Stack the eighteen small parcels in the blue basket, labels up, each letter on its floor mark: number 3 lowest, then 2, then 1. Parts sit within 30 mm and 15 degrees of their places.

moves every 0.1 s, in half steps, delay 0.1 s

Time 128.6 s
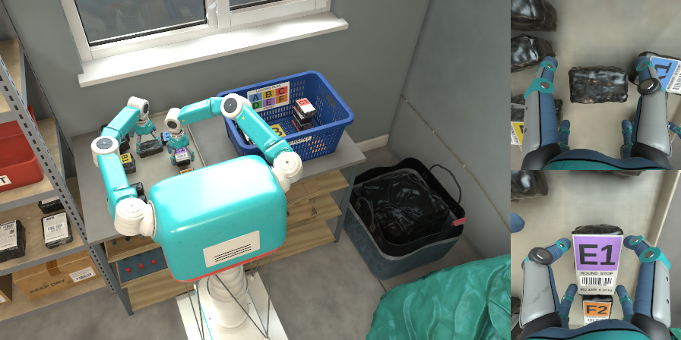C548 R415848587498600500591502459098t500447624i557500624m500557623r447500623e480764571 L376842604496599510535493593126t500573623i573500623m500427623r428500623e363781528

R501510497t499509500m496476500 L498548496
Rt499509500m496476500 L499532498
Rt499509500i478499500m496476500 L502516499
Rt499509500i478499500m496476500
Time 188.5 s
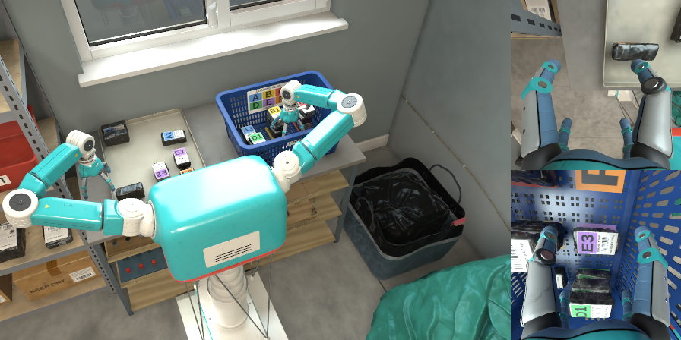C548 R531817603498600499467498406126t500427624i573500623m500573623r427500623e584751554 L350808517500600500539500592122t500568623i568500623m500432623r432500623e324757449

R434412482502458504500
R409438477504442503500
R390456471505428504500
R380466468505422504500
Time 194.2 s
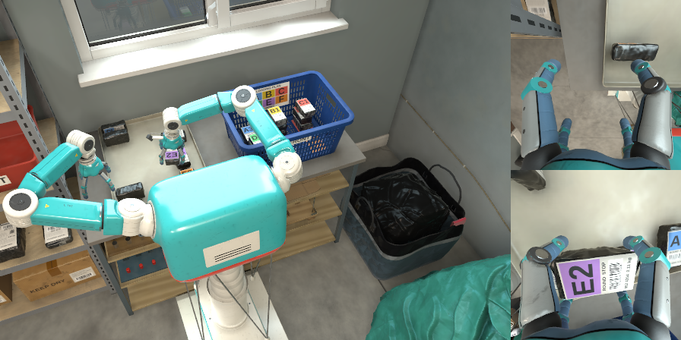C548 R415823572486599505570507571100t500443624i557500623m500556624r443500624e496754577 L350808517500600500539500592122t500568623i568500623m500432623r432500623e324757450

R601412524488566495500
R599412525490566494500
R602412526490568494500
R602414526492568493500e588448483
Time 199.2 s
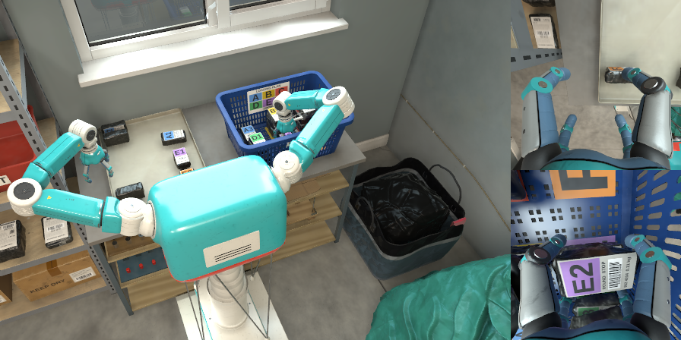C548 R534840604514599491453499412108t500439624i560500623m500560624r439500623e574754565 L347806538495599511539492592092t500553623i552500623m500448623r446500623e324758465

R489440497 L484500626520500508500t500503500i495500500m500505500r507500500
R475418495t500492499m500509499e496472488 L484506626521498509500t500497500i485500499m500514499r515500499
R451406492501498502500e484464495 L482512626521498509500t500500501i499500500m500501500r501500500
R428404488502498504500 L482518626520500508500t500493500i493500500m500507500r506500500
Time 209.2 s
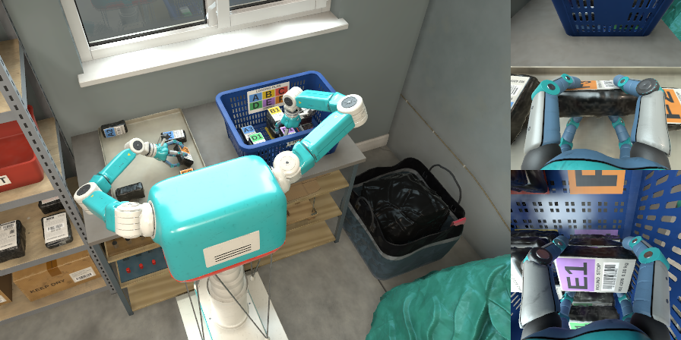C548 R534831604497600501460500408098t500443624i556500624m500554624r446500624e585754554 L415846588579553531561440448063t500541623i537500622m500465622r466500622e345816505

Ri477496499m504480499r518496499 L502496499i483497496m505515496r508497498
Rt500505500i488498500m502490500r509498500 Lt500498500i491499498m503508498r504499499
Rt500500501i500500501m500500501r500500501 L499496498t500501500i499500500m500501500r501500500
R500496500t500498500i502500500m500501500r499500500 Lt500502500i501500500m500498500r498500500
Rt500497500i503500500m500502500r498500500 L498494496t500503500i503500500m500497500r497500500
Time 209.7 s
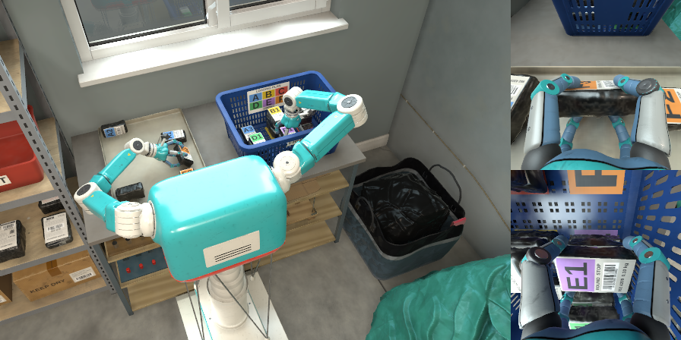C548 R534831604497600501460500408102t500441624i558500624m500556624r444500624e585754554 L415846589579553531561440448065t500542623i538500623m500464623r465500622e345816505

R502490499t500496500i503500500m500503500r497500500 Lt500504500i503500500m500496500r496500500
R501482497t500492500i508500500m500508500r491500500 L499494498t500508500i509500500m500489500r488500500
R496462497500498500500t500487499i515500499m500517499r483500499 L496494497t500515500i517500500m500479499r480500500
R492436497500494500500t500490499i512500499m500514499r486500499e500484491 L494494497t500511500m500483500r482500500
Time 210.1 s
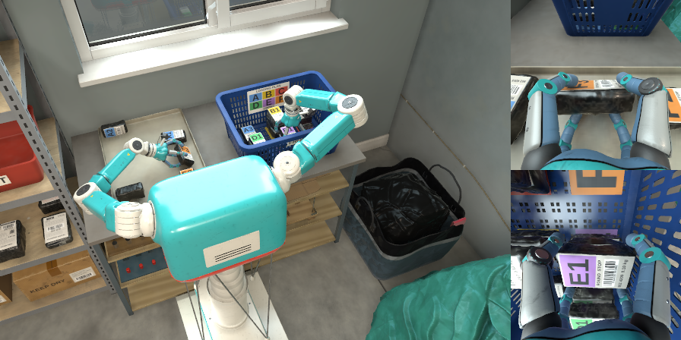C548 R534827604497600501460500408119t500433624i566500624m500565624r435500624e585754554 L414845588579553531561440448084t500551623i546500623m500453623r455500623e345816505

R482414496500486500500m500508499r492500499e496478493 L486486491t500506500i510500500m500490500r489500500
R467404493500474500500i501500500e489476501 L472474485r495500500
R444408493501458502500e475472513 L456464476492496502500
R422422489501442502500 L445452463480488506500
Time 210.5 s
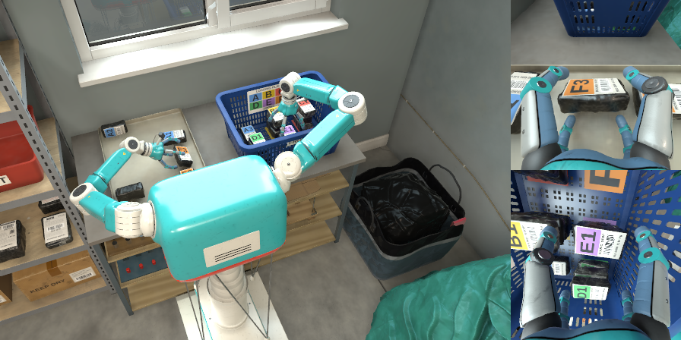C548 R527808603497600501479501402126t500427623i573500623m500573623r427500623e583748554 L408841585578554531562439450100t500556623i556500623m500443623r444500623e340813501

R403438487502428499500 L442444449464478512500i501500500e444420466
R391452485503418501500 L443442435447466519500
R383464484502414504500 L443448426437454522500
R383472484502412504500 L446456422436444524500
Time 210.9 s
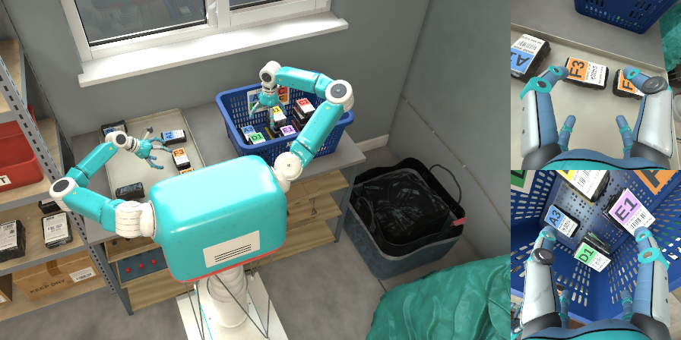C548 R503797600496600500538502407126t500427623i573500623m500573623r427500623e569741563 L395830572563573525577436491100t500556623i557500623m500443623r443500623e329793494

R383476484504412503500e413476541 L446462422440436527500
R383482484504412503500e409482538 L449466423443432530500
R383486482504412503500e406490536 L448472421449430531500
R383490484504410503500 L448480421455426535500
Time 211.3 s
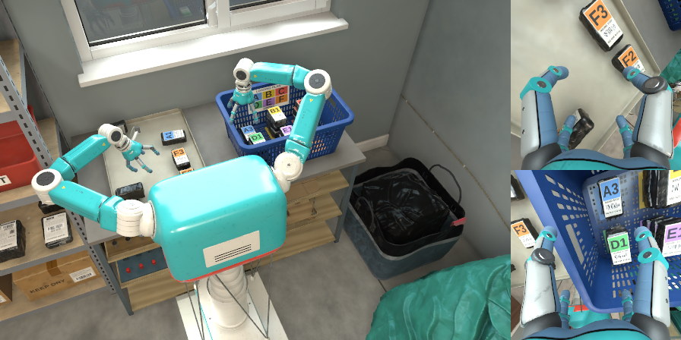C548 R478794596495600499587504451126t500427623i573500623m500573623r427500623e549737571 L382823555535593514576463553100t500556623i557500623m500443623r443500623e325775486

R383490484505410504500 L450486425464426535500
R383494484505412504500 L453490432471430535500
R386504485505414504500 L461496443480442531500
R391522485505418504500 L473500462489460522500
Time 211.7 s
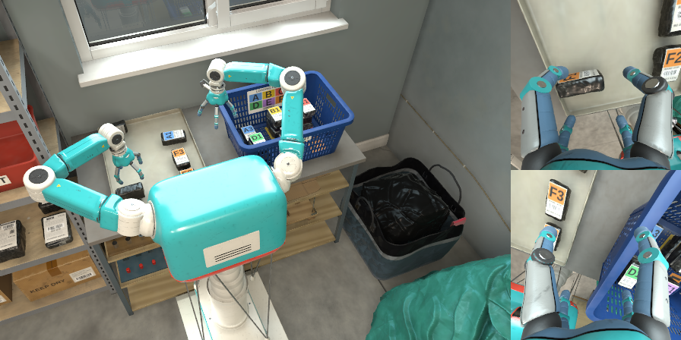C548 R452793593493600498598507516126t500427623i573500623m500573623r427500623e526740577 L372822540506600503544495589100t500556623i557500623m500443623r443500623e325766481

R399544487506424503500e408534510 L486500478493478513500
R409566489506430503500e418542507 L497498490
R418584489505436504500e423556508 L501498497498498501500
R422594489505440504500e429566506
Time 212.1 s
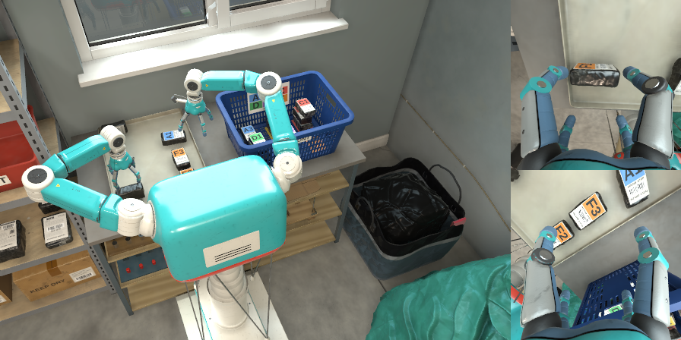C548 R431808590492600497576508565126t500427623i573500623m500573623r427500623e507750579 L369822537500600500535500594100t500556623i557500623m500443623r443500623e325765480

R427594490505444504500e430568500
R434586489505448504500e432566495
R448568491504458503500e447550489
R465546493504472503500
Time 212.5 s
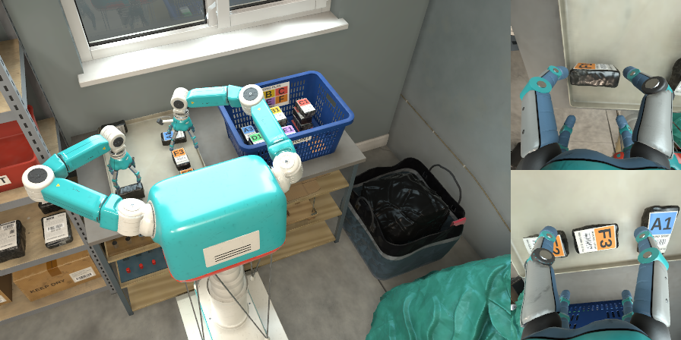C548 R417827588491600496546508588126t500427623i573500623m500573623r427500623e493764578 L369822537500600500535500594100t500556623i557500623m500443623r443500623e325765480

R480524497504484503500
hold
R499498498
hold
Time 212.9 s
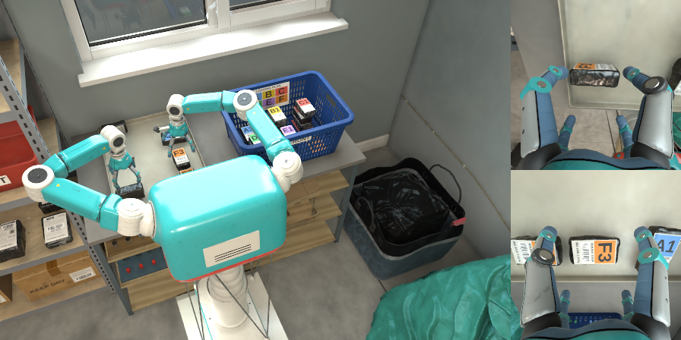C548 R414830588490599497540507592126t500427623i573500623m500573623r427500623e490766577 L369822537500600500535500594100t500556623i557500623m500443623r443500623e325765480

hold
R502512499 L501512497500502500500
R503528496498502501500 L501528497
R502550495 L501552497500504500500
R503566496499502498500 L501568497502506499500
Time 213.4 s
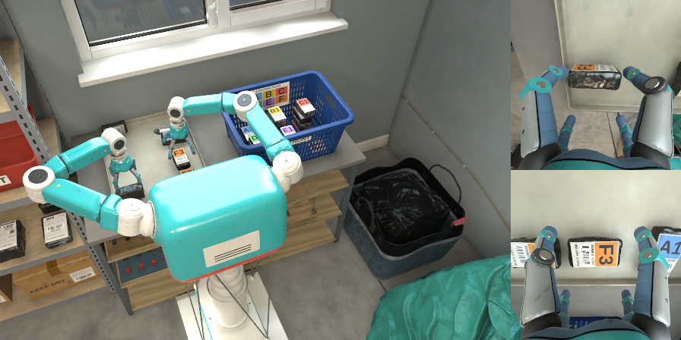C548 R414837588490599496540508591126t500427623i573500623m500573623r427500623e490770578 L370829537500600500537500593100t500556623i557500623m500443623r443500623e324769481

R503566496 L501566497
R503554496500502500500 L501556497500502500500
R504536498 L502538499
R501520497 L500522500
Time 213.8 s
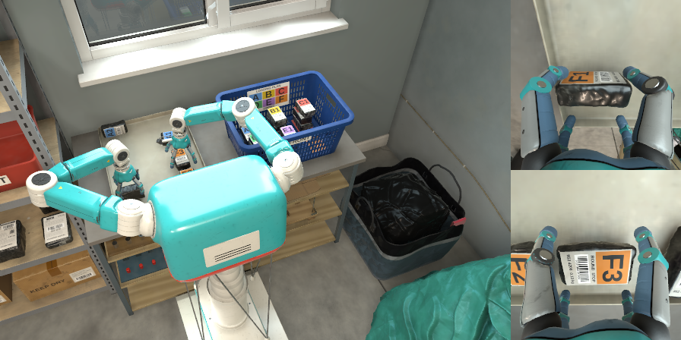C548 R414849587490599496542508591126t500427623i573500623m500573623r427500623e489777578 L370842537500600500539500592100t500556623i557500623m500443623r443500623e324775482

R499508498
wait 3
L501498497
Rt500505500i495500500m500496500r504500500 Lt500496500i495500500m500505500r505500500
R502498499t500512500i488500500m500488500r512500500 Lt500488500i487500500m500512500r513500500
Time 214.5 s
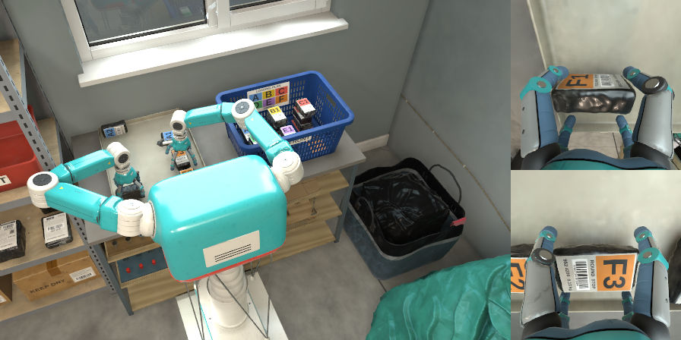C548 R414851587490599496542508591126t500428623i572500623m500572623r428500623e489778578 L370843537500600500539500592099t500556623i556500623m500444623r444500623e324776482

Rt500512500i488500500m500488500r512500500 Lm500512500r513500500
R501500497t500510500i489500500m500489500r511500500 L500500500t500491500i488500500m500512500r513500500
Rt500507500i503500500m500489500r511500500 Li488500500m500512500r512500500
Rt500506500m500490500r510500500 L501498497t500497500i488500500m500512500r512500500
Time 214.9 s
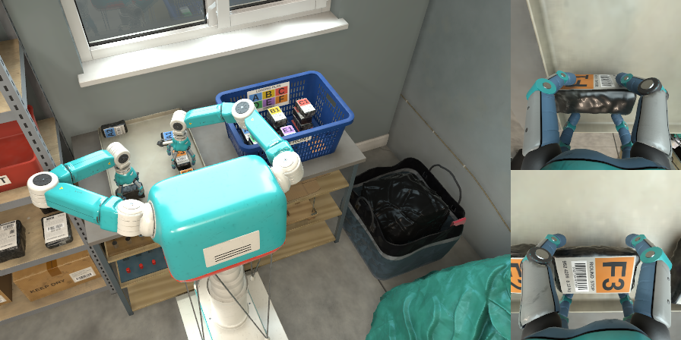C548 R414851587490599496542508591105t500441623i560500623m500559623r441500623e489778578 L369844537500600500539500592073t500544623i542500623m500458623r459500623e324776482

Rt500497501i493500501m500497501r503500501 Lt500496500i488500500m500512500r512500500
Rt500503502i482500501m500491501r511500501 Lt500489500i501500500m500502500r499500500
R500496500t500511502i474500500m500484500r519500500 Lt500494501i499500500r501500500
R500490500t500514501m500482500r522499500 Lt500496499i490500498m500509498r509500498
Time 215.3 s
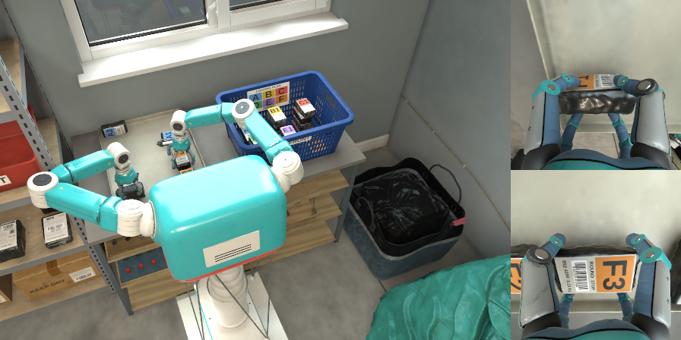C548 R414851587490599496542508591101t500440624i560500623m500555624r444500624e489778578 L370844537500600500539500592065t500539624i539500624m500461624r463500623e324776482

R502480499i478499500r521499500 Lt500492498i480500495m500520495r519500495
R506460499t500511501i478499500r521499500 L502496499t500488496i476500492m500525492r524500492
R513440500i478499500r521498500 L502492499t500487497i477499493m500523493
R529420503i478498500m499483500r521498500 L502480499m500522493r521499493
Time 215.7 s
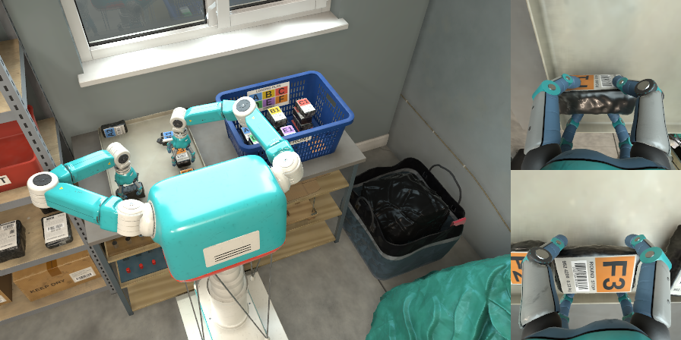C548 R416844588490599496542508591100t500441624i560500623m500554624r444500624e491773579 L370843537500600500539500592062t500539623i537500623m500464623r466500623e324776482

R546406505i478498500m499483500r520498500 L503466501502504499500m500521493r521499493
R561396509i478498500m499483500r520498500 L513454511503514494500r521499493
R571392510i478498500m499483500r520497500 L525446526505526488500i479499493r521499493
R576392512i478497500m498483500r520497500e579434504 L541450549512544480500i479499493r521499493e509488527
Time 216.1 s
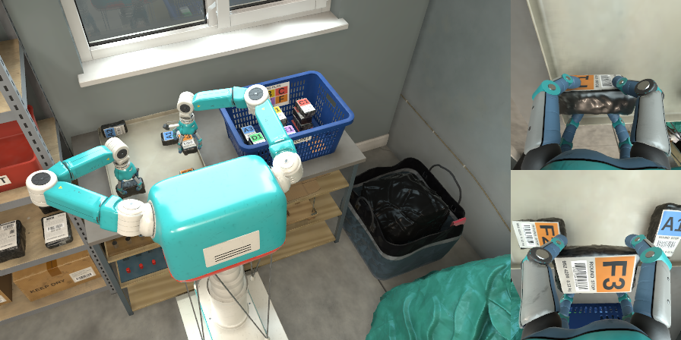C548 R428822590490599496542508591100t500441624i560500623m500554624r444500624e505760582 L372835540505600502548496588061t500539623i537500623m500464623r466500623e324773483

R576394512i478497501m498483500r520497500 L557462567518560475500i479499494m500521494r521499493
R579394513i478497501m498483500r520497500 L567474576526570473500i479499494r521499493
R581398512i478497501m498483500r520496500 L572484582533574472500i479499494r521499493
R589412515i478496500m498483500r520496500 L573492584537574472500i479498494r521498493
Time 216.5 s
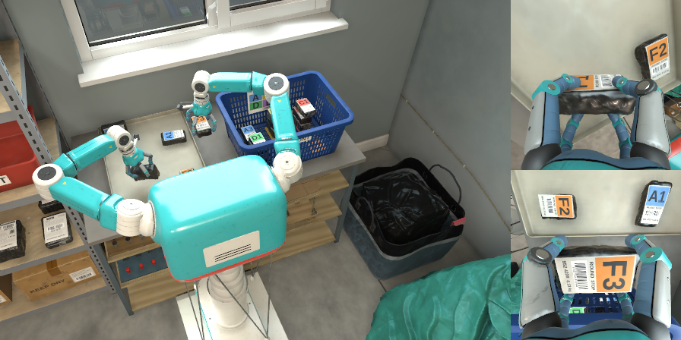C548 R445800593490599496541507591100t500441624i560500623m500554624r444500624e522748581 L387829557529595512580470551062t500539623i537500623m500464623r466500623e328777493

R599428516i478496500m497483500r520496500 L573498584542572473500i479498494r521498493
R611452519i478496501m497483500r521496500 L571506585551570476500i479498494r521498493
R618474519i478496501m497483500r521495500e603496480 L570512583554566479500i479498494r521498493
R624496521i478496501m497484500r521495500e604504475 L567518576553558481500i479498494r521498493
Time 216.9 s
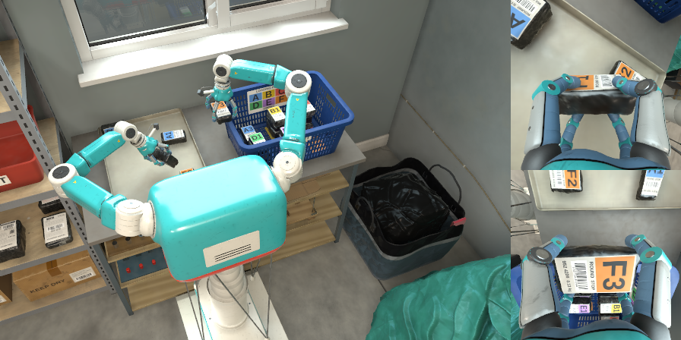C548 R469790598490599496541507591100t500441624i560500623m500554624r444500624e543745578 L403830576554581521584447491062t500539623i537500623m500464623r465500623e335790504

R627508522500498500500t499512501i478495500m497484500r521495499e604514471 L560520568551550485500i479498494r521498493
R626522520t499512501i478495500m497484500r521495499e598520467 L544518549539536489500i479498494r521498493
R621530520t499512501i478495500m497484500r521495499 L526512529526522493500i479498494r521498493
R619536521t499512501i479495500m497484500r521495499 L511504512514510497500i479498494r521498493
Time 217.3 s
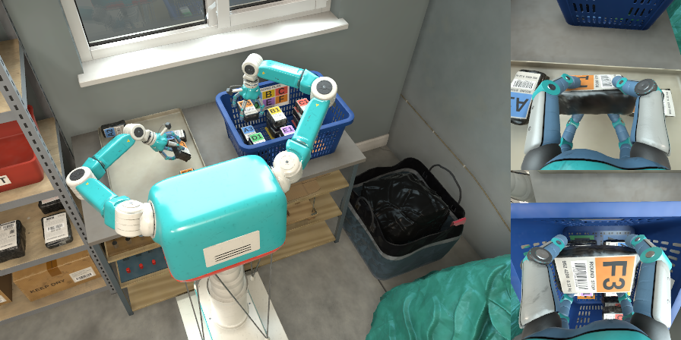C548 R496794603490599496541507591100t500441624i560500623m500554624r444500624e565749570 L413835588568569526571448453062t500539623i537500623m500464623r465500623e343801510

R621540520t499512501i479495500m497484500r521495499 Li479497494r521498493
R621542520t499512501i479495500m496485500r521495499 Li479497494r521497493
R621542520t499512501i479495501m496485500r522494499 L501496497i479497494r521497493
R621542520t499512501i479495501m496485500r522494499 Li479497494r521497493
